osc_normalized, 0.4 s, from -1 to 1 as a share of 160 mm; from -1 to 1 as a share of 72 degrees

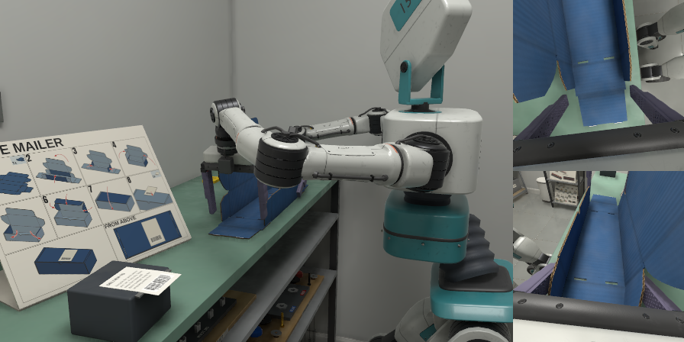R 488 -161 880, -1 82 -57, 100 1 0, 124. L 485 174 907, 0 -23 -97, -100 -1 0, 128. Base. Camera 20 1237 1249, 35 -91 -20, -93 -36 -1

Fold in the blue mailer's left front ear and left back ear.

[0.000, 0.000, 0.000, 0.000, 0.000, 0.000, -0.92, -0.009, -0.155, -0.095, -0.154, -0.001, 0.008, -0.63, 0.000, 0.000, 0.000]
